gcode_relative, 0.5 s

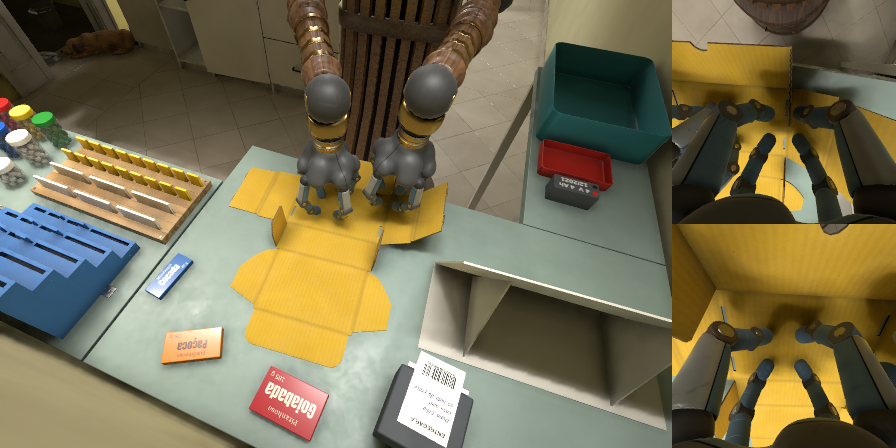R 570 -20 821, 1 1 -100, 66 75 1, 51, tips 0 -34 179, 35 -1 179, 0 36 179, -34 0 179. L 537 115 861, -5 -11 -99, -75 66 -3, 42, tips 0 31 179, 31 0 179, 0 -30 179, -31 0 179. Base. Camera 1060 137 1463, -55 -16 -82, -28 96 1

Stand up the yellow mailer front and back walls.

T1 G91 G1 X0.0 Y0.0 Z0.0 A0.0 B0.0 C0.0 S60.4
T1 M100 (thumb) 0.0 -1.2 -0.6
T2 G91 G1 X70.1 Y6.4 Z52.0 A-0.1 B-1.5 C-1.8 S42.4
